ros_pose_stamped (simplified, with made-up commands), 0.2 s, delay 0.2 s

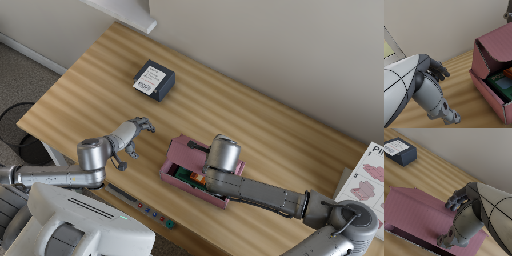R 529 -35 174, -19 20 -96, 98 1 -19, 67, tips 12 9 134, 25 91 136, 7 93 135, -12 95 132. L 508 193 122, 30 -24 -92, -95 -1 -30, 84, tips 10 -1 134, 25 -101 135, 7 -101 135, -12 -102 131. Base. Camera 1 -203 1323, 46 20 -87, 45 -89 3
right_pose: {position: {x: 0.5290, y: -0.0355, z: 0.1741}, orientation: {x: -0.704, y: -0.696, z: -0.005, w: 0.141}}
right_gripper: {position: 0.0668}
right_thumb: {thumb_x: 0.0117, thumb_y: 0.0089, thumb_z: 0.1342}
right_index: {index_x: 0.0248, index_y: 0.0908, index_z: 0.1356}
right_middle: {middle_x: 0.0066, middle_y: 0.0930, middle_z: 0.1354}
right_ring: {ring_x: -0.0116, ring_y: 0.0947, ring_z: 0.1316}
left_pose: {position: {x: 0.5078, y: 0.1932, z: 0.1215}, orientation: {x: -0.685, y: 0.702, z: -0.193, w: 0.025}}
left_gripper: {position: 0.0844}
left_thumb: {thumb_x: 0.0104, thumb_y: -0.0006, thumb_z: 0.1342}
left_index: {index_x: 0.0246, index_y: -0.1010, index_z: 0.1350}
left_middle: {middle_x: 0.0065, middle_y: -0.1014, middle_z: 0.1349}
left_ring: {ring_x: -0.0116, ring_y: -0.1017, ring_z: 0.1314}
base: {forward: 0.0000, left: 0.0000, turn_left: 0.000}

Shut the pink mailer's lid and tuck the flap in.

right_pose: {position: {x: 0.5251, y: -0.0337, z: 0.1644}, orientation: {x: -0.703, y: -0.703, z: -0.023, w: 0.109}}
right_gripper: {position: 0.0653}
right_thumb: {thumb_x: 0.0120, thumb_y: 0.0093, thumb_z: 0.1343}
right_index: {index_x: 0.0248, index_y: 0.0914, index_z: 0.1356}
right_middle: {middle_x: 0.0067, middle_y: 0.0906, middle_z: 0.1354}
right_ring: {ring_x: -0.0116, ring_y: 0.0945, ring_z: 0.1316}
left_pose: {position: {x: 0.5078, y: 0.1927, z: 0.1216}, orientation: {x: -0.685, y: 0.702, z: -0.193, w: 0.025}}
left_gripper: {position: 0.0842}
left_thumb: {thumb_x: 0.0104, thumb_y: 0.0001, thumb_z: 0.1337}
left_index: {index_x: 0.0246, index_y: -0.1013, index_z: 0.1350}
left_middle: {middle_x: 0.0066, middle_y: -0.1019, middle_z: 0.1348}
left_ring: {ring_x: -0.0116, ring_y: -0.1021, ring_z: 0.1314}
base: {forward: 0.0000, left: 0.0001, turn_left: 0.000}
